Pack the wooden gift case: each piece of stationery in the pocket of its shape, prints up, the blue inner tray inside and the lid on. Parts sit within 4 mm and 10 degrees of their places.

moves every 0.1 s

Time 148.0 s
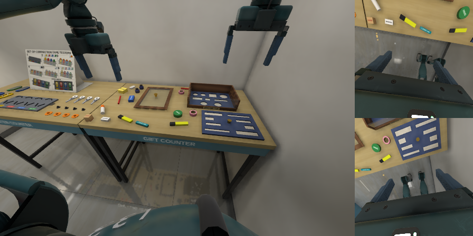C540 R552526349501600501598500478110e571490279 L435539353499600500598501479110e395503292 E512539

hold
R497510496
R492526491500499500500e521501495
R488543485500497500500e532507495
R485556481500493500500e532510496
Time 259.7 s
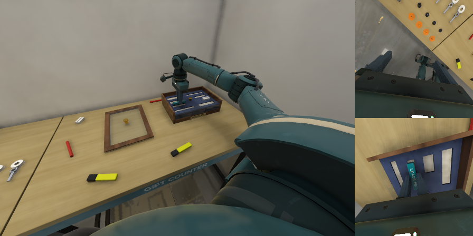C540 R501590396499600501463498593015e557546344 L351539237500600499563501577110e384509175 E462539

R499506500
R500506500e502498499
R500507500
R500506501
R500504500
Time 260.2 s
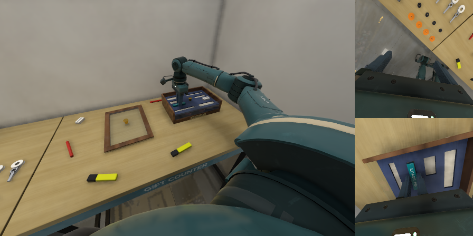C540 R501594396499600500462499593015e557547344 L351540237500600499563501577110e384509175 E462539

R500501500
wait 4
R500501500
hold
hold
R500501500500500500510
R500501500500500500506
hold
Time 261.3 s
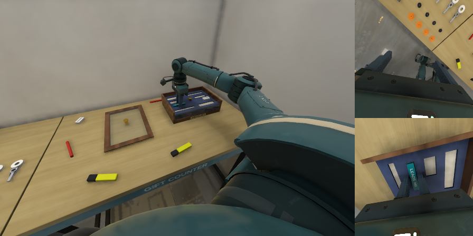C540 R501594396499600501462499593021e557547344 L351540237500600499563501577110e384509175 E462539

hold
R500491499
R500477497
R500465486500499500500
R501461469500497500500
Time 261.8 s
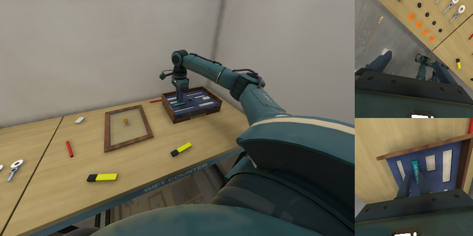C540 R501584392499600501461499592021e558544344 L351540237500600499563501577110e384509175 E462539

R502471452500496500516
R502489440500495500500
R502506435500494500500
R502516434499494499500
R502522435499494499500e522504490
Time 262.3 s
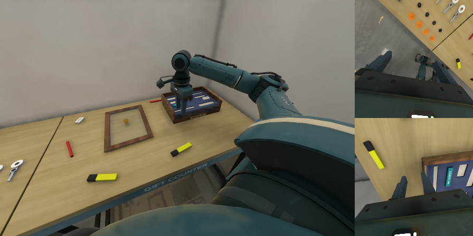C540 R502583360499600502453498588037e573544339 L351540237500600499563501577110e384509175 E462539

R502526436499493500500e518502491
R502527437499494500500
R501527439498496500500
R501525448498497500500
R501522463
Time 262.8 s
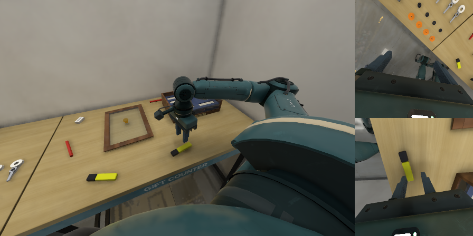C540 R503595331499600502445498584037e579546336 L351539237500600499563501577110e384509175 E462539

R501515478
R500507490
hold
hold
hold
R500510500
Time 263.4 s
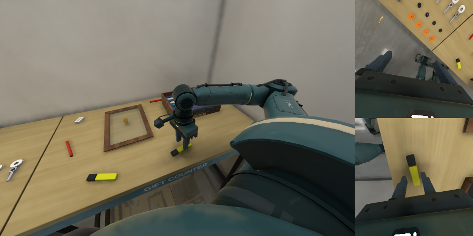C540 R503598327499600501445499584037e579547336 L351539237500600499563501577110e384509175 E462539

R499519500
R499520500
R499514500
R500508500
R500504501500500500478
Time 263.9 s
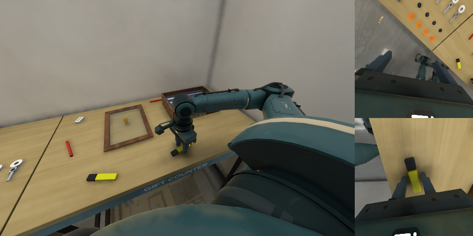C540 R503606327499600501445499584037e579550336 L351539237500600499563501577110e384509175 E462539

hold
R500501500
hold
R500498500
R502486503500501500500
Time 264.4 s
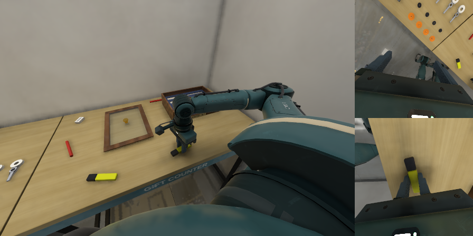C540 R503606327499600501445499584022e579550336 L351539237500600499563501577110e384509175 E462539

R505472509501504500492
R511465522501518500500
R517467533500533500500
R519474535499543500500
R518482532500547500500
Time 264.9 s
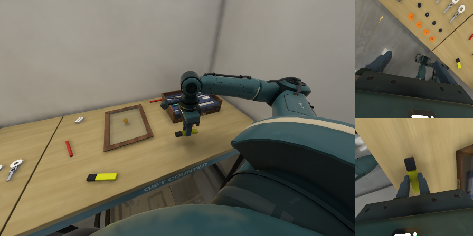C540 R510591339499600501484499599022e585545333 L351539237500600499563501577110e384509175 E462539

R516486530500548500500e511493493
R516488530500548500500e509494494
R516490530500548500500e506495496
R516491530501549500500e505497496
R516491530501548500500e503497498
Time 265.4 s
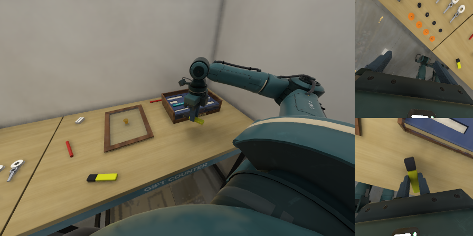C540 R517585354499600501559500580022e589542330 L351539237500600499563501577110e384509175 E462539

R517491531500549500500
R517492531500549500500
R517493531500549500500
R516494531500548500500
R516494532500548500500
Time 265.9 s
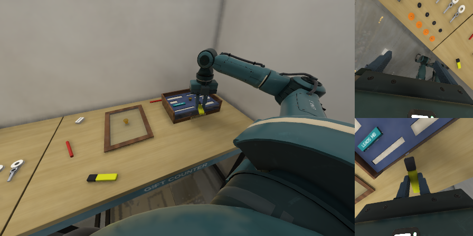C540 R527581372499600501600501495022e589542330 L351540237500600499563501577110e384509175 E462539

R516495531500548499500
R517496531501549499500
R518499534501549500500
R519503536501547500500e491499507
R521512539500539500500e488500508
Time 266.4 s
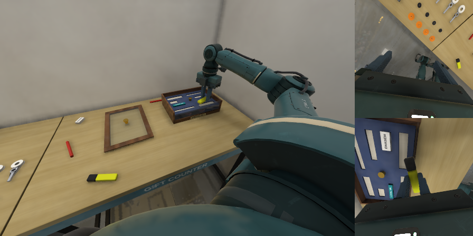C540 R536580389499600501560501420022e584543333 L351539237500600499563501577110e384509175 E462539

R521521538501528500500e487502509
R515526526501515500500
R506524512
R501514504
R500505501
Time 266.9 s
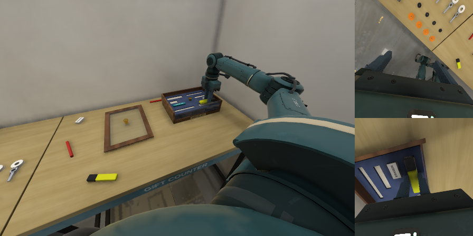C540 R542590401499600501537501407022e581544335 L351539237500600499563501577110e384509175 E462539

hold
hold
R499503499500500499500
R499505499
R499506500
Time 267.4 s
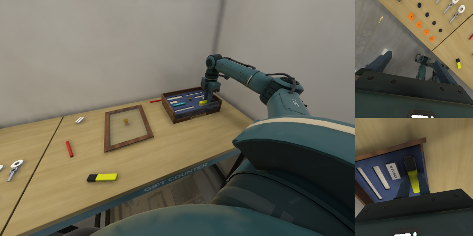C540 R542592400500600501537501407022e581545335 L351539237500600499563501577110e384509175 E462539

R499506500
R499506500
R500506500
hold
hold
hold
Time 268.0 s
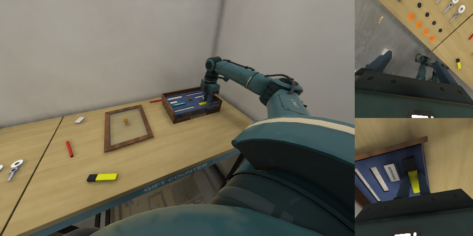C540 R542594401500600501537501407022e581545335 L351539237500600499563501577110e384509175 E462539

R500501500500500500510
R500501500500500500506
hold
hold
R498493499
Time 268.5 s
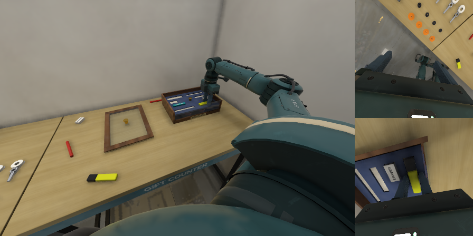C540 R542594401500600501537501407028e581545335 L351539237500600499563501577110e384509175 E462539

R495481498
R483474494500496500500
R466477488500488500500
R456485484500476500500
R455492483500465500500
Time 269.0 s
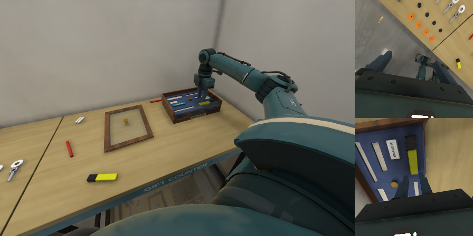C540 R530585396499600502553502415028e577544337 L351539237500600499563501577110e384509175 E462539

R456496483500457500500
R455497484499454500500e480497509
R455498484499455500500
R456498484500457500500
R460498485500465500500
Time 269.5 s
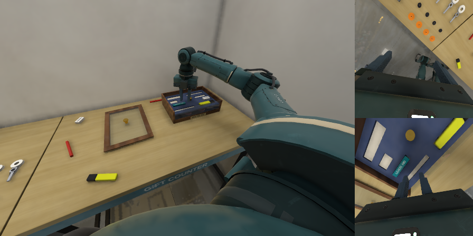C540 R506582387499600501598501478028e566543342 L351539237500600499563501577110e384509175 E462539

R469497488500479500500
R480497493500491500500
R491498497
hold
hold
B501500501
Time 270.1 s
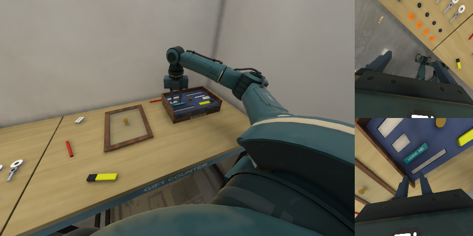C540 R497581384499600501600501498028e560543344 L351539237500600499563501577110e384509175 E462539

B506503509
B515507523
B527513540
B536518554
B542523564
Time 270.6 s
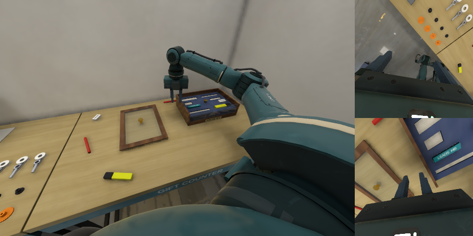C540 R497581384499600501600501498028e560543344 L351539237499600499563501577110e384509175 E462539

B546525570
B546525571
B545524569
B539521560
B532517549
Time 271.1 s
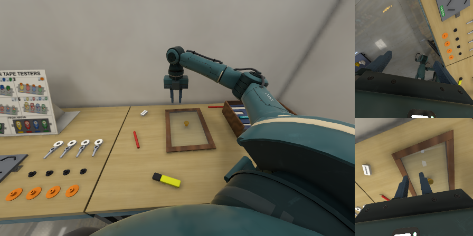C540 R497581384500600501600500498028e560543344 L351539237500600500563501577110e384509175 E462539

B521511533
R502499500500500501500 B511505517
hold
hold
hold
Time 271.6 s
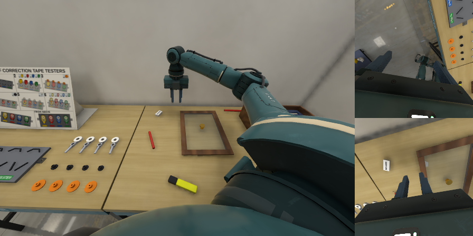C540 R497581384499600501600501498028e560543344 L351539237500600499563501577110e384509175 E462539

hold
hold
hold
R489504503500501500500
R476509506500505500510
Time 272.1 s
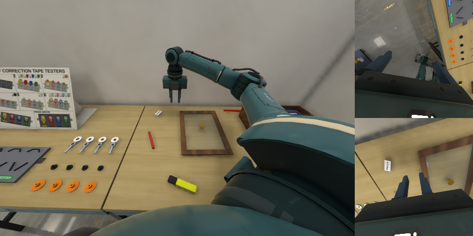C540 R494582385499600501600501497028e559544344 L351539237500600499563501577110e384509175 E462539

R462517509500516500500
R456524511500526500500
R454527510500528500500
R458526510500524500500
R468522508501514500500
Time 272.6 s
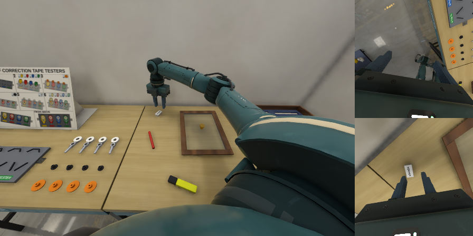C540 R472594389499600500591501458038e536547346 L351539237500600499563501577110e384509175 E462539

R479517505
R491509503
R497503501
hold
hold
hold
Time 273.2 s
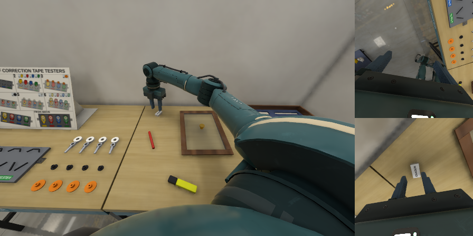C540 R469598390499600501590501456038e529549345 L351539237500600499563501577110e384509175 E462539

hold
R501499500
hold
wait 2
R504510500500502500500
R506519500500504500500
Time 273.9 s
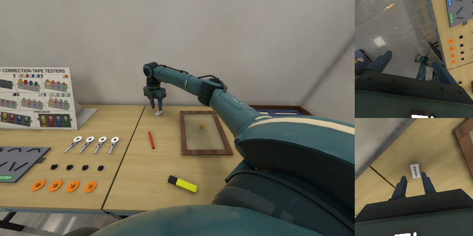C540 R469599390499600501589501455038e530550345 L351539237500600499563501577110e384509175 E462539

R505520500
R502513500
R500508500
R500504501500500500480
hold
